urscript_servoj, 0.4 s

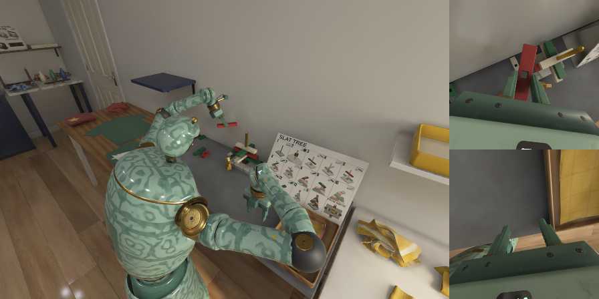R joints 140 65 -105 139 -107 108 -155, 393 -247 102, 0 0 -100, 21 -98 0, 59. L joints 128 55 -79 98 127 -105 55, 621 266 247, 45 -20 -87, -40 -92 0, 27. Torso joints 139. Base. Camera -44 -625 789, 50 67 -55, 80 -60 -1
servoj([2.4373, 1.1381, -1.8341, 2.4285, -1.8636, 1.8832, -2.6971]) # right
rq_move(118) # right
servoj([2.2279, 0.9528, -1.3708, 1.7063, 2.2156, -1.8360, 0.9628]) # left
rq_move(191) # left
set_torso([0.139])
set_base([0.000, 0.000, 0.0000])

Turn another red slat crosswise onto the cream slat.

servoj([2.4372, 1.1398, -1.8342, 2.4284, -1.8635, 1.8826, -2.6984]) # right
servoj([2.3629, 0.7399, -1.4960, 1.6688, 2.1733, -1.8964, 1.4338]) # left
rq_move(202) # left
set_base([0.000, 0.000, -0.0001])
